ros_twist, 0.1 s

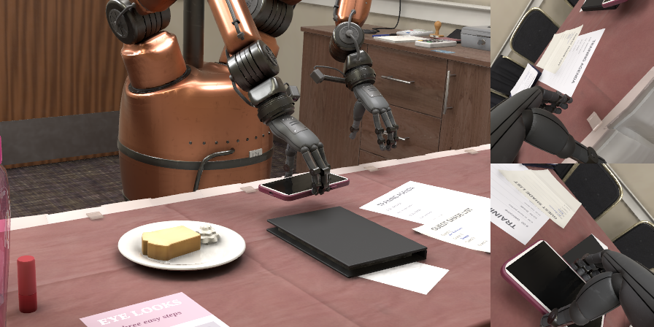R 662 -163 58, -1 11 -99, 99 16 1, 72, tips 13 -3 105, 18 82 106, 3 82 105, -11 82 102. L 503 122 59, 0 0 -100, -100 0 0, 81, tips 13 10 103, 18 -89 104, 3 -89 105, -11 -90 102. Camera 1672 -966 455, -80 53 -28, 55 84 4

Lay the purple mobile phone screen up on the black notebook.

right_twist: {linear: {x: 0.182, y: -0.070, z: 0.008}, angular: {x: 0.01, y: 0.01, z: -0.49}}
right_gripper: {position: 0.058}
right_thumb: {thumb_x: 0.000, thumb_y: 0.000, thumb_z: 0.000}
right_index: {index_x: 0.000, index_y: 0.000, index_z: 0.000}
right_middle: {middle_x: 0.000, middle_y: 0.000, middle_z: 0.000}
right_ring: {ring_x: 0.000, ring_y: 0.000, ring_z: 0.000}
left_twist: {linear: {x: 0.000, y: 0.000, z: 0.000}, angular: {x: 0.00, y: 0.00, z: 0.00}}
left_gripper: {position: 0.081}
left_thumb: {thumb_x: 0.000, thumb_y: 0.000, thumb_z: 0.000}
left_index: {index_x: 0.000, index_y: 0.000, index_z: 0.000}
left_middle: {middle_x: 0.000, middle_y: 0.000, middle_z: 0.000}
left_ring: {ring_x: 0.000, ring_y: 0.000, ring_z: 0.000}
